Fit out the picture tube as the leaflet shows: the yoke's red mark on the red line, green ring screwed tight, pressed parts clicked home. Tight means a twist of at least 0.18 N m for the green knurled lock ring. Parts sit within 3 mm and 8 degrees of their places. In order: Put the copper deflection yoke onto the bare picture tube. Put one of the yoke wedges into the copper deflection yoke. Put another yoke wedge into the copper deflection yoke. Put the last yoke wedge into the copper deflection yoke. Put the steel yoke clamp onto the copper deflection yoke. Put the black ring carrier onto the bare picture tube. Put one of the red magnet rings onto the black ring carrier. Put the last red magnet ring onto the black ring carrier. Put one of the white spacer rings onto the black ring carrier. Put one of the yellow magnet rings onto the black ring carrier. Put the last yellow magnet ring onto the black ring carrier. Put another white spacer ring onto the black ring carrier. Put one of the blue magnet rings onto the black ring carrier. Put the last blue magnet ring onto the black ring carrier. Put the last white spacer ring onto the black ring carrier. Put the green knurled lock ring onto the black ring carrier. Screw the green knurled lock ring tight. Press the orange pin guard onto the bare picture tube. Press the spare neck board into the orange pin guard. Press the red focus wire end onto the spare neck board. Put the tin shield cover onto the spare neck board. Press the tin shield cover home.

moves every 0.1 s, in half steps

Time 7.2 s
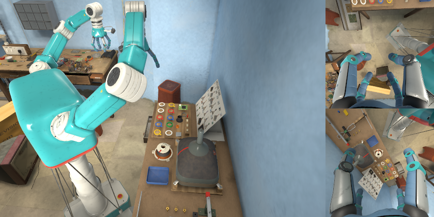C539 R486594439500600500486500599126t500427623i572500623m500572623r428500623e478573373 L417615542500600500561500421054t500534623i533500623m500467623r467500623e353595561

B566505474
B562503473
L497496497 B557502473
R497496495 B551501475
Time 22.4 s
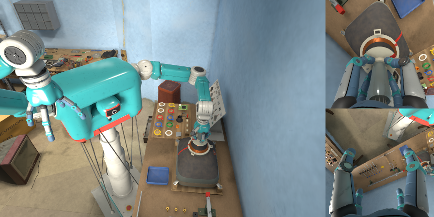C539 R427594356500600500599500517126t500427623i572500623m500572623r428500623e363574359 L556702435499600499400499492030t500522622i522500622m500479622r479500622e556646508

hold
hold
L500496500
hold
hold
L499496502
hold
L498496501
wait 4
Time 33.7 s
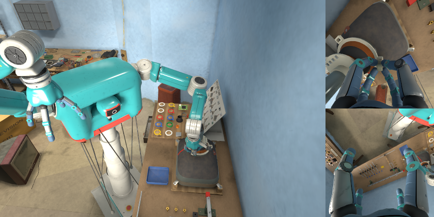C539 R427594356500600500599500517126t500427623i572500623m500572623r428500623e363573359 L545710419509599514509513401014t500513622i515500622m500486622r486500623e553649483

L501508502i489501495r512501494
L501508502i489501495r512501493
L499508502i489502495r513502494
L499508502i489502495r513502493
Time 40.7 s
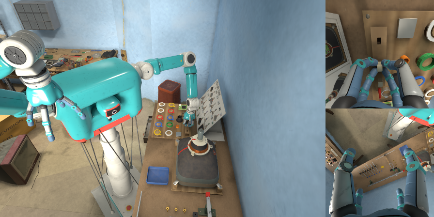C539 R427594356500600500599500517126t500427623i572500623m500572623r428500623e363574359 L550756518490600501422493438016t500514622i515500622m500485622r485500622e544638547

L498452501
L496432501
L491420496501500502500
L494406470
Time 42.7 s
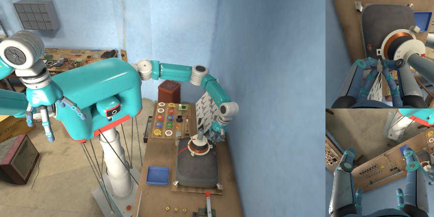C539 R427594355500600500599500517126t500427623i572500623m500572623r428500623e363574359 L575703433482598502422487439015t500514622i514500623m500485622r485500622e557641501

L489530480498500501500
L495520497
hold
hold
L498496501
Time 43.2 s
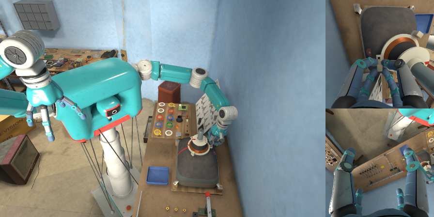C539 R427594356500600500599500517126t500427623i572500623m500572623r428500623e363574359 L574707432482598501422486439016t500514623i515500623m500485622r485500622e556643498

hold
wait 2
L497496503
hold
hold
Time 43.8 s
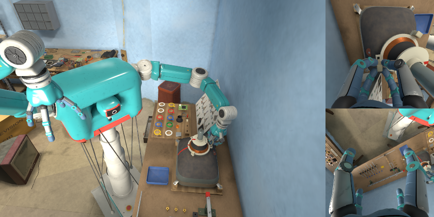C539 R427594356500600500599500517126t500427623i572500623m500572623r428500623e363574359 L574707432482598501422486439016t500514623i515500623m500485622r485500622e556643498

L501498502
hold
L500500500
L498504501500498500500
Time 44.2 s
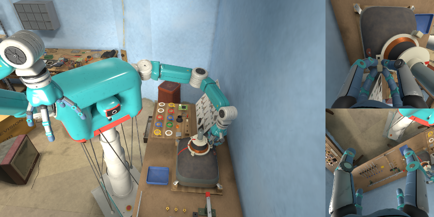C539 R427594356500600500599500517126t500427623i572500623m500572623r428500623e363574359 L574707432482598501422486439016t500514623i515500623m500485622r485500622e556643498

L498506501
L498504501
L498502501
L498502501
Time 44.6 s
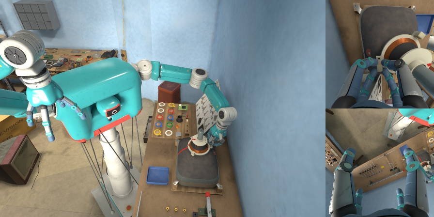C539 R427594356500600500599500517126t500427623i572500623m500572623r428500623e363574359 L574709432482598501423486438016t500514623i515500623m500485622r485500622e556644498

L498504501
L498506501
L497508503
L497508503
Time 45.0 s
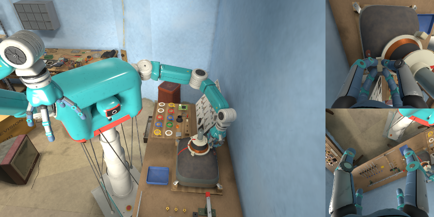C539 R427594356500600500599500517126t500427623i572500623m500572623r428500623e363574359 L573711432482598501423486438016t500514623i515500623m500485622r485500622e556645498

L498508501
L498508501
L498508501
L499508502
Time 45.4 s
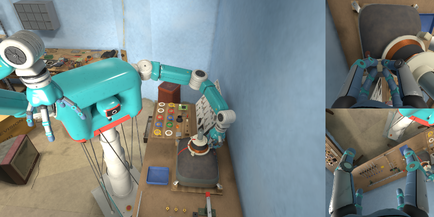C539 R427594356500600500599500517126t500427623i572500623m500572623r428500623e363574359 L573713432481598501423486438016t500514623i515500623m500485622r485500622e556646498

L499504502
L498500501t500496497
hold
hold
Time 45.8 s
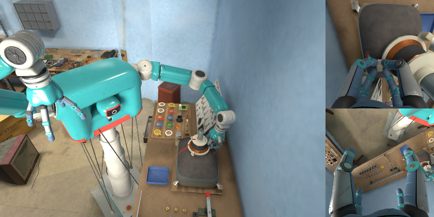C539 R427594356500600500599500517126t500427623i572500623m500572623r428500623e363574359 L573714432482598501423486438016t500514622i515500623m500485622r485500622e556647498

hold
Lt500498499i496500498m500504498r504500498
Lt500500501i499500500m500501500r501500500
Lt500501500i502500500m500498500r499500500
Lt500503500i503500500m500497500r497500500
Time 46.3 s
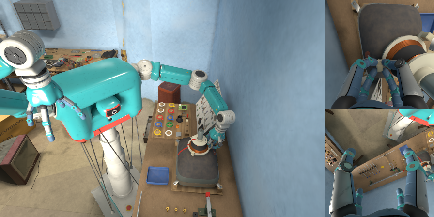C539 R427594356500600500599500517126t500427623i572500623m500572623r428500623e363574359 L573714432482598501423486438018t500515623i515500623m500484623r484500623e556647498

hold
hold
Li502500500
Lt500501500
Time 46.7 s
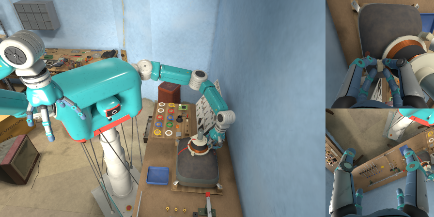C539 R427594356500600500599500517126t500427623i572500623m500572623r428500623e363574359 L573714432482598501423486438022t500517622i518500623m500482623r482500623e556647498

L501486502t500505500i505500500m500496500r496500500
L502466501
L506452509t500504501
L510450524m500498501
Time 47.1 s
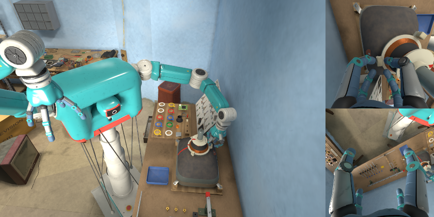C539 R427594356500600500599500517126t500427623i572500623m500572623r428500623e363574359 L574708433482598501423486438030t500522623i522500623m500479623r479500623e556644499

L518456551
L524462583
L515468604
L493472609
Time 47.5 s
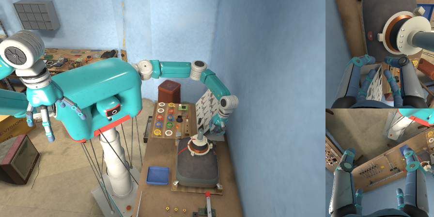C539 R428594356500600500599500517126t500427623i572500623m500572623r428500623e363574359 L578700449482598501423486438032t500523623i523500623m500477623r478500623e556637513

L463480603
L436486593
L421490585
L417492578
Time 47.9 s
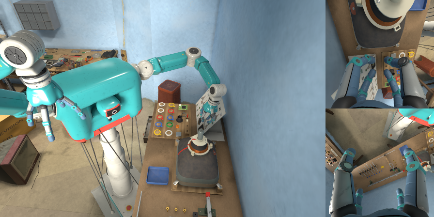C539 R427594356500600500599500517126t500427623i572500623m500572623r428500623e363574359 L566697470482598501423487438032t500523623i523500623m500477623r478500623e550626535

L423494568
L438496554
L462496535
hold
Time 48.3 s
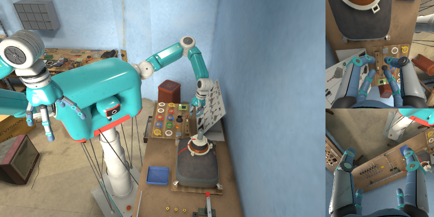C539 R427594356500600500599500517126t500427623i572500623m500572623r428500623e363574359 L553696482482598501423486438032t500523623i523500623m500477623r478500623e542614545

L499498502
hold
L498498501502500499500
hold
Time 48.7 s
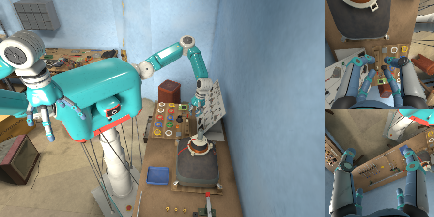C539 R427594356500600500599500517126t500427623i572500623m500572623r428500623e363574359 L553697482482598502423487438032t500523623i523500623m500477623r478500623e542614545

hold
B500500504
B498500514
B497500530
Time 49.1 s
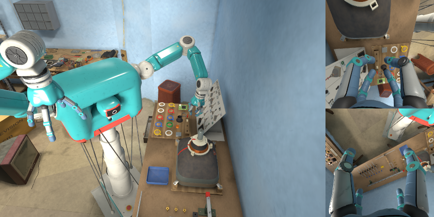C539 R429594355500600500598500518126t500427623i572500623m500572623r428500623e364574358 L552697484482598502424487437032t500523623i523500623m500477623r478500623e541614546

R498496507 L498496507 B496501545
B494502555
B493503564
R502500499 L500498500 B492504573
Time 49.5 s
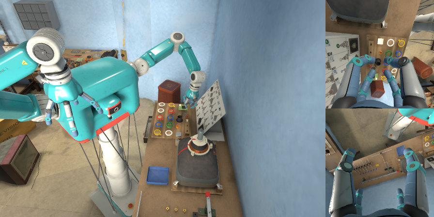C539 R442594360500600500595500532126t500427623i572500623m500572623r428500623e378574352 L545696504482598499434487426032t500523623i523500623m500477623r478500623e525614564

L499498502 B492505576
B493507575
B493509572
B494511562
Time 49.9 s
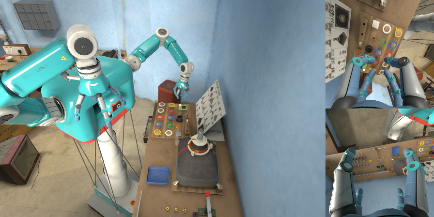C539 R459594367500600500586500550126t500427623i572500623m500572623r428500623e399574347 L532697530482598495449487415032t500523623i523500623m500477623r478500623e501614584

B494512550
B495514533
L501498498 B496515517
R499498498
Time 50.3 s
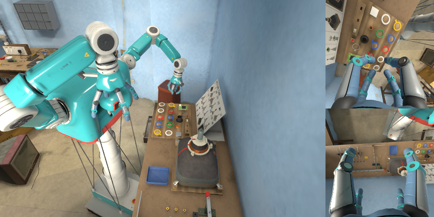C539 R468594372500600500581500559126t500427623i572500623m500572623r428500623e410574346 L524697541483598494458487410032t500523623i523500623m500477623r478500623e487614592

R498498499 L501498498
R494496500 L498496499
hold
hold
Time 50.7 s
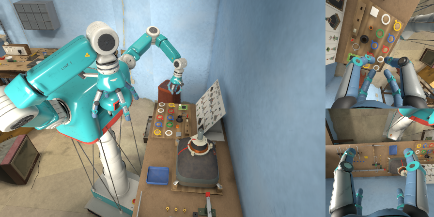C539 R468594372500600500581500559126t500427623i572500623m500572623r428500623e410574346 L524696541483598494458487410032t500523623i523500623m500477623r478500623e488614592

hold
L513530495501508496500 B500500500
L529564490499516490500
L546592486498520486500
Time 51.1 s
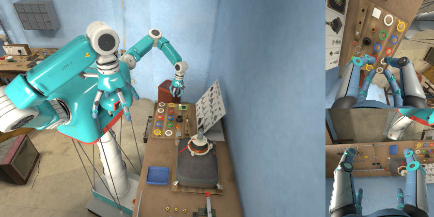C539 R469594371500600500581500559126t500427623i572500623m500572623r428500623e411574345 L529704539486599494453488413032t500523623i523500623m500477623r478500623e492620591

L550606485500524484500
L549612483502528483500
L553614482504528482500
L553612482504526482500
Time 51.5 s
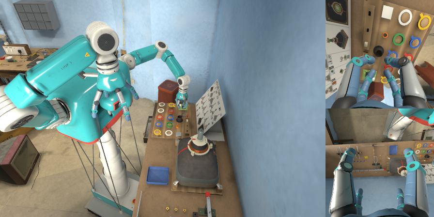C539 R468594372500600500581500559126t500427623i572500623m500572623r428500623e410574346 L540729535497600497435496424032t500523623i523500623m500477623r478500623e500640585

L550606485504526482500
L537582490502520485500
L526556495501514489500
L514528498
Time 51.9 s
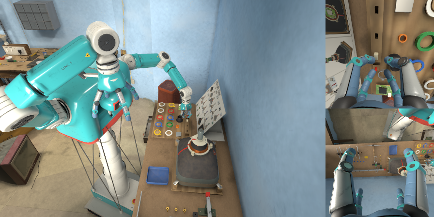C539 R468594372500600500581500559126t500427623i572500623m500572623r428500623e410574346 L549748533507600499424505435032t500523623i523500623m500477623r478500623e504654578

L504506501501502498500
L498498501
L498496501
L500500500
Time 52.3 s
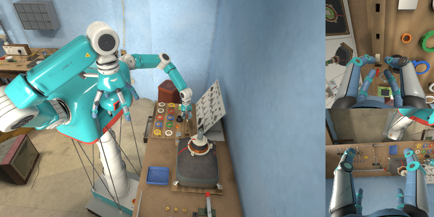C539 R469594372500600500581500559126t500427623i572500623m500572623r428500623e410574346 L550749533508600499424506436032t500523623i523500623m500477623r478500623e504655578

L505514497500502500500
L511528493500504500500
L509530496500504500500
L504526499
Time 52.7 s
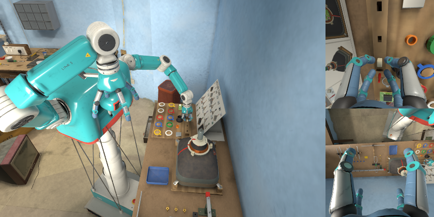C539 R469594372500600500581500559126t500427623i572500623m500572623r428500623e410574346 L552754532508600499422506437032t500523623i523500623m500477623r478500623e505659575

L500514500
hold
hold
Lt500495500i496500501m500506500r504500501
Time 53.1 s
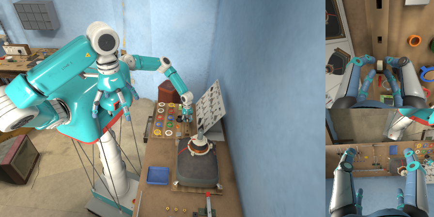C539 R469594372500600500581500559126t500427623i572500623m500572623r428500623e410574346 L552756532508600499422506437032t500522623i523500623m500477623r478500623e505661574

hold
Lt500495500i495500500r504500500
Lt500495500i494500500m500505500r506500500
Lt500496499i494500498m500506498r506500498
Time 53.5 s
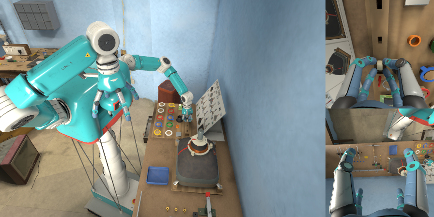C539 R469594372500600500581500559126t500427623i572500623m500572623r428500623e410574346 L552756532508600499422506437020t500517623i518500623m500483624r482500623e505661574

Lt500493496i490500495m500511495r511500495
Lt500491495i486500493m500514493r513500493
hold
Lm500511495r511500495
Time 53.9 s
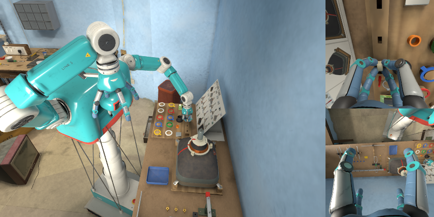C539 R469594372500600500581500559126t500427623i572500623m500572623r428500623e410574346 L552756532508600499422506437014t500514622i515500622m500487622r485500622e505661574

Li488500495
Lm500510495
hold
hold
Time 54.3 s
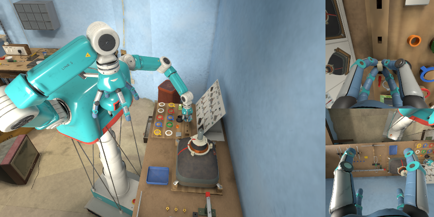C539 R469594372500600500581500559126t500427623i572500623m500572623r428500623e410574346 L552756532508600499422506437014t500514622i515500623m500487622r485500622e505661574

L498478501
L498456501500502500500
L496436501500510500500
L491426496498518501500i489501494m500506497r509501495
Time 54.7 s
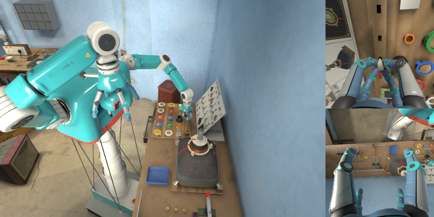C539 R469594372500600500581500559126t500427623i572500623m500572623r428500623e410574346 L551748532508600499420506440012t500515622i514500623m500490621r487500622e505655577

L486416469498528501500
L484410438498536501500t500491496i489501494r509501496
L483418413498540499500t500492497i491502496m500503499r507502497
L484428399498540499500t500493497i492502496m500502499r505502498e533482467
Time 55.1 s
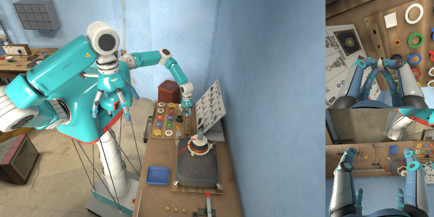C539 R469594372500600500581500559126t500427623i572500623m500572623r428500623e410574346 L548730520508600495408506462012t500515623i514500622m500490621r487500622e507647577

L484434392498538499500i493502497m500501500r505502498e538492455
L486432390498538499500i493502496r505502497
L484434392498538499500i492503496r506503497
L484434392498538499500i492503496m500502499r506503497
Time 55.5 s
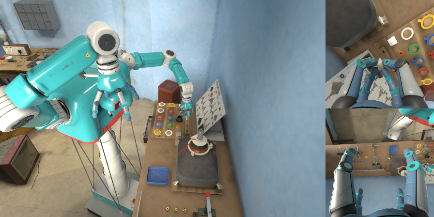C539 R469594372500600500581500559126t500427623i572500623m500572623r428500623e410574346 L545716496507599491401507491013t500515623i515500622m500489622r486500622e515646566

L484434392497538497500i492503496r506503497
L489436393497538497500i492503496r506503497
L502452388497540497500t500492496i492503496m500501499r506503497
L513470385497540495500i492503496r506503497
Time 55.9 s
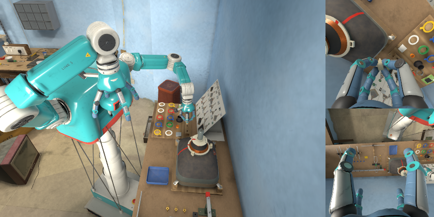C539 R469594372500600500581500559126t500427623i572500623m500572623r428500623e410574346 L543703471507599487403509521013t500515623i515500622m500489622r486500622e523645549

L522492401497532495500i492503496r506503497
L525508423497524497500i492503496r506503498
L517522454498514499500i492503496m500501500r506503498
L508526481499506498500i492503496r506503497
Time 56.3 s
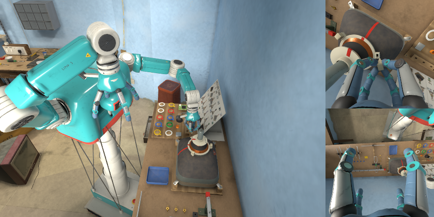C539 R469594371500600500581500559126t500427623i572500623m500572623r428500623e410574346 L548705453506599485409512539013t500515623i515500622m500488622r486500622e526647532

L501518496499502498500t500492496i492504496r506504497
Li492504496r506504497
L498498501i492504496r505504497
Li491504496r506504497
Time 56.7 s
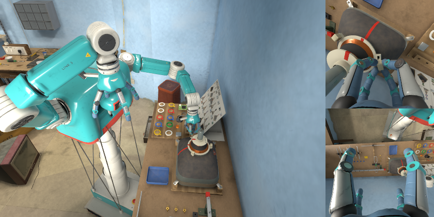C539 R469594372500600500581500559126t500427623i572500623m500572623r428500623e410574346 L548707453507599484409512540013t500515623i515500622m500488622r486500622e526648531

Li491504496r506504497
L499498498500502500500i492504496r506504498
L502500493500504500500i492504496m501501500r506504498
L502502491500504500500i491504496r506504497
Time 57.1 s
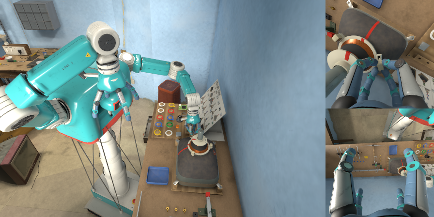C539 R469594372500600500581500559126t500427623i572500623m500572623r428500623e410574346 L548708452506599484410512541013t500515623i515500622m500488622r486500622e526649530

L501502496500504500500i492504496m501501500r506504497
L499500498i492504496r506504497
L500502500i492504496r506504497
L500502500i492504496m501501499r505504497
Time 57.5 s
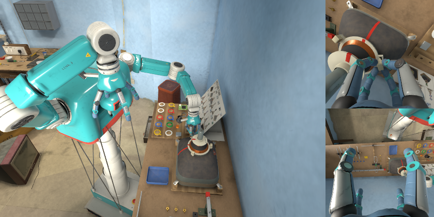C539 R469594372500600500581500559126t500427623i572500623m500572623r428500623e410574346 L549708451506599484410512542013t500515623i515500622m500488622r486500622e526649529

L498504501i491504496m501501499r505504497
L498506499i491504496m501501499r505504497
L498506499t500491496i492504496m501500500r506504498
L500506500i492504496m501500500r506504498
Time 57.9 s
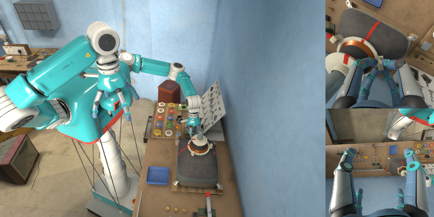C539 R469594372500600500581500559126t500427623i572500623m500572623r428500623e410574346 L549710451506599484410512542013t500515623i515500622m500488622r486500622e526650529

L500508500i491504496m501501500r506504498
L500508500t500492496i491504496m501501500r506504497
L500508500i491504496m501501500r506504497
L500508500i491504496m501501499r506504497
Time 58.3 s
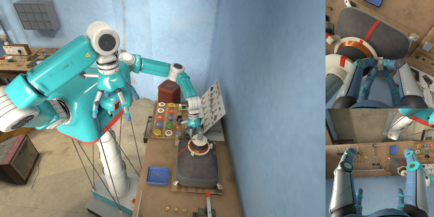C539 R469594372500600500581500559126t500427623i572500623m500572623r428500623e410574346 L549712451506599484410512542013t500515623i515500622m500488622r486500622e526651528

L498508501i491504496m501501499r505504497
L498504501i491504496m501501499r505504497
Li491504496m501501500r505504498
Lt500491495i490504495m501502499r506504497
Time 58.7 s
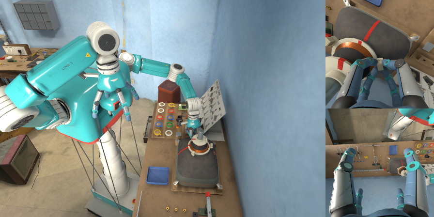C539 R469594372500600500581500559126t500427623i572500623m500572623r428500623e410574346 L549714450506599484410512542014t500515623i515500622m500488622r486500622e525652528

Lt500490495i489504495m501503499r508504497
Lt500492496i491503496m501503499r507503497
Lt500498499i497501499m500501500r502501499
Lt500501500i501500500m500499500r499500500
